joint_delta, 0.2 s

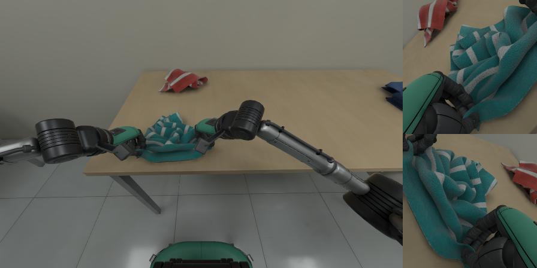R joints 57 36 -54 125 41 -79 31, 465 -11 820, 2 3 -100, 79 61 4, 2, tips 15 43 121, 20 60 125, 4 60 125, -13 55 122, -27 57 109. L joints 107 83 -106 141 48 -56 56, 440 208 817, 3 -1 -100, -97 25 -3, 0, tips 18 -44 121, 20 -61 125, 4 -59 125, -12 -55 122, -27 -57 109. Torso joints 159. Base. Head 0 35. Camera 188 0 1196, 66 0 -75, 0 -100 0

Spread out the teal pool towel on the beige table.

R509497505500511488499498t504525487i500480492m501489496r500498500l500499500 L509499511499523489490499t501477488i500520492m501509496l500501500 B500500500
